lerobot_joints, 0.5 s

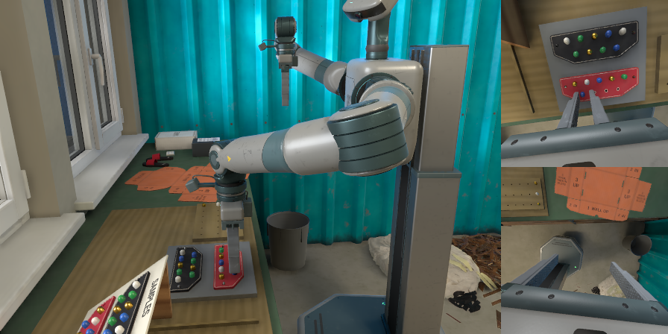R joints 110 57 -67 142 -51 104 -88, 324 -260 336, 0 0 -100, 0 -100 0, 128. L joints 103 78 -119 125 83 -75 58, 432 436 52, 0 0 -100, 17 -98 0, 25. Torso joints 636. Base. Camera 300 1240 537, 10 -95 -29, -99 -10 -3
{"right_j1.pos": 110.4, "right_j2.pos": 57.2, "right_j3.pos": -67.2, "right_j4.pos": 141.7, "right_j5.pos": -50.7, "right_j6.pos": 104.2, "right_j7.pos": -88.1, "right_grip.pos": 100, "left_j1.pos": 103.4, "left_j2.pos": 78.1, "left_j3.pos": -119.4, "left_j4.pos": 125.4, "left_j5.pos": 82.6, "left_j6.pos": -75.0, "left_j7.pos": 57.5, "left_grip.pos": 19, "t1.pos": 636.4, "forward.pos": 0.0, "left.pos": 0.0, "turn_left.pos": 0.0}

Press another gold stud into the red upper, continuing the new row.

{"right_j1.pos": 110.5, "right_j2.pos": 57.2, "right_j3.pos": -67.2, "right_j4.pos": 141.7, "right_j5.pos": -50.6, "right_j6.pos": 104.2, "right_j7.pos": -88.1, "right_grip.pos": 100, "left_j1.pos": 103.2, "left_j2.pos": 62.0, "left_j3.pos": -117.3, "left_j4.pos": 125.7, "left_j5.pos": 85.8, "left_j6.pos": -73.6, "left_j7.pos": 72.9, "left_grip.pos": 19, "t1.pos": 636.0, "forward.pos": 0.0, "left.pos": 0.1, "turn_left.pos": 0.0}
